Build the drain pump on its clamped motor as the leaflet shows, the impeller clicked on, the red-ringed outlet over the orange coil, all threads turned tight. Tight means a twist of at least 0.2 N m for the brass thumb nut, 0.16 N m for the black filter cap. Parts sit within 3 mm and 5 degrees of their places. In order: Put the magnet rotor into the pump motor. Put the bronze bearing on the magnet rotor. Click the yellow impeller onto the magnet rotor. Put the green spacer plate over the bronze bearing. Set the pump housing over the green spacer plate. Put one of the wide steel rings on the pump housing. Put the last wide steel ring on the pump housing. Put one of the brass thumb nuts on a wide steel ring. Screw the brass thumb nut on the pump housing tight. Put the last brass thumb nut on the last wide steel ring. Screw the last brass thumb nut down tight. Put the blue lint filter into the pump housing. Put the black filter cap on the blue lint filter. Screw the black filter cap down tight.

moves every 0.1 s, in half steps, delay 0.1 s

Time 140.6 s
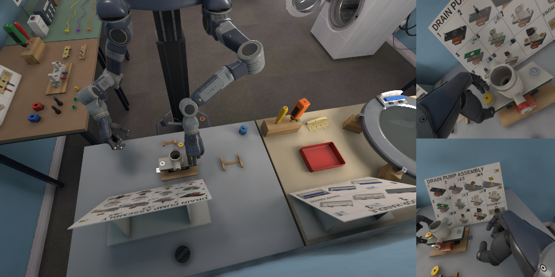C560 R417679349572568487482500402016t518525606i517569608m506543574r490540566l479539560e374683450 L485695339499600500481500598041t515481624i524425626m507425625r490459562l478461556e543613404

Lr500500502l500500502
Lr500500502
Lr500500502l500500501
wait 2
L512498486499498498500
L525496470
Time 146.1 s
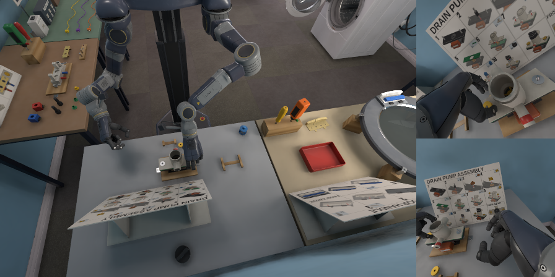C560 R417679349572568487482500402016t518525606i517569608m506543574r490540566l479539560e374683450 L485695334500600499480500598043t522482624i524425626m507425625r490459566l478461560e540614403

L524500488t493500500e504496502
L516500482t495497500
L504498479t498495499
L495498478t501493499
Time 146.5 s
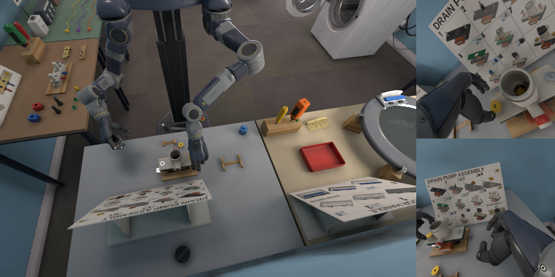C560 R418679349572568487482500402016t518525606i517569608m506543574r490540566l479539560e374683449 L490695332500600500480500598049t511489625i524425626m507425625r490459566l478461560e542614403

L486498483t503492500
L480498488t506493500
L473500496t508494500
L469500507t509497500
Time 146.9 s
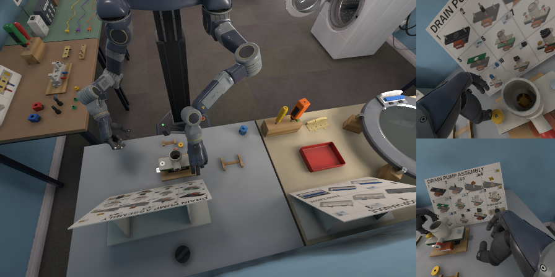C560 R418679349572568487482500402016t518525606i517569608m506543574r490540566l479539560e374683449 L489695328501600500480500598041t508481624i524425626m507425625r490459566l478461560e539615402

L474500518t509501501
L479502525t507505501
L489502519t504508501
L497502512t501509501
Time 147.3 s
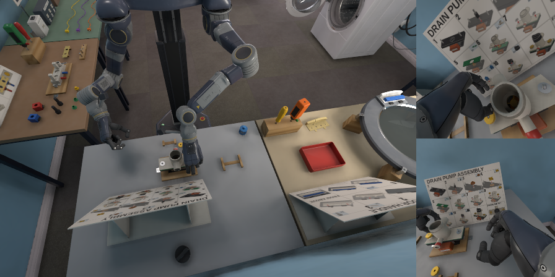C560 R417679348572568487482500402016t518525606i517569608m506543574r490540566l479539560e374683450 L483695330500600500480500598036t519475624i524425626m507425625r490459566l478461560e537615401

Lt498506501
Lt497504501
L503498503t496503500
L504498515t495503500e504492502
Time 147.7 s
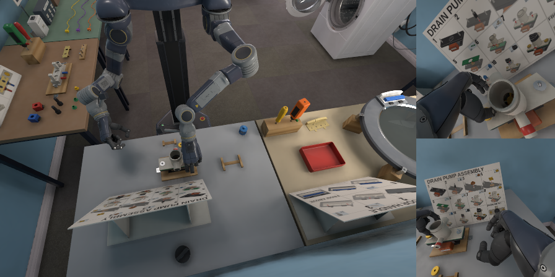C560 R417679349572568487482500402016t518525606i517569608m506543574r490540566l479539560e374683449 L483695331500600500480500598042t519481625i524425626m507425625r490459566l478461560e537615401

L508500522t495502500e512490506
L514500524t494503500e515494506
L521500519
L528498509t493501500
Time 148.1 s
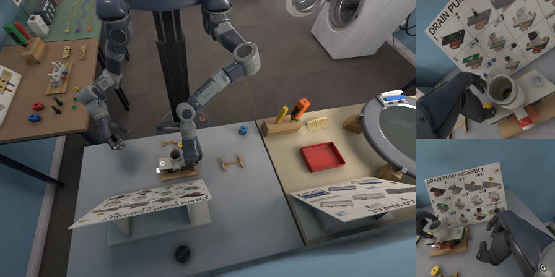C560 R417679349572568487482500402016t518525606i517569608m506543574r490540566l479539560e374683450 L484695334500600500480500598043t518483625i524425626m507425625r490459566l478461560e539613402

L529498497
L521498488t497496499
L515500483t499495499
L507498479t501495499
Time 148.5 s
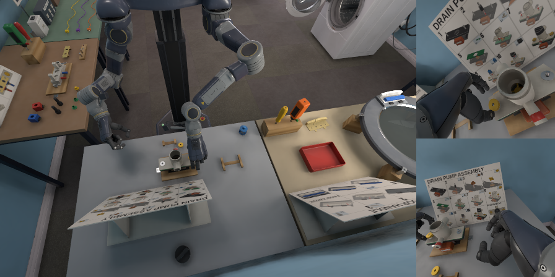C560 R418679349572568487482500402016t518525606i517569608m506543574r490540566l479539560e374683449 L489695334500600500480500598046t511486625i524425626m507425625r490459566l478461560e542613404

L498498478t503495500
L486500483t504496500
L480498488t506496500e477502490
L473498496t507497501e478500492
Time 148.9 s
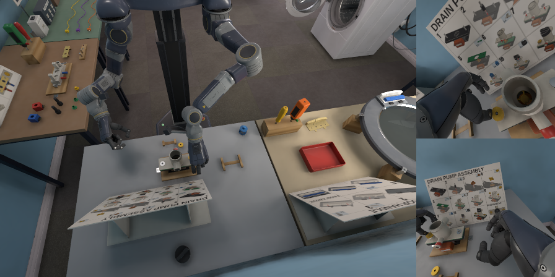C560 R418679349572568487482500402016t518525606i517569608m506543574r490540566l479539560e374683450 L489695328500600500480500598041t509481624i524425626m507425625r490459566l478461560e539615402

L471500505t508500501e478498492
L474502518t508503501e485500494
L480502526t507506501
L491502530t504509501
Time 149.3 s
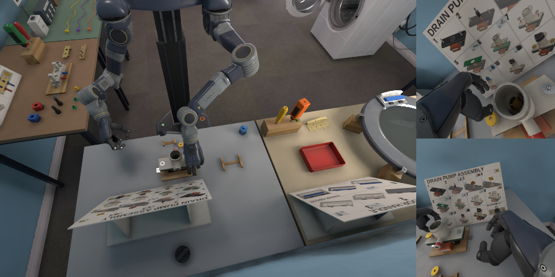C560 R417679348572568487482500402016t518525606i517569608m506543574r490540566l479539560e374683449 L485695328500600500480501598034t515474623i524425626m507425625r490459566l478461560e537614401

L504500530t500510501
L514498524t498506501
L519500518t496504500
L523500507t495501500
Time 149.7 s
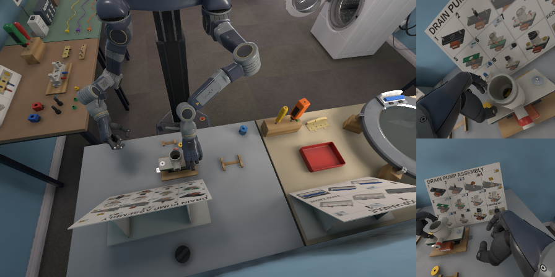C560 R417679349572568487482500402016t518525606i517569608m506543574r490540566l479539560e374683449 L484695334500600500480501598044t520483625i524425626m507425625r490459566l478461560e539614402

L524498498t495499500
L522498490t495497500
L519498482t496494500
L510498477t497492499e492502496
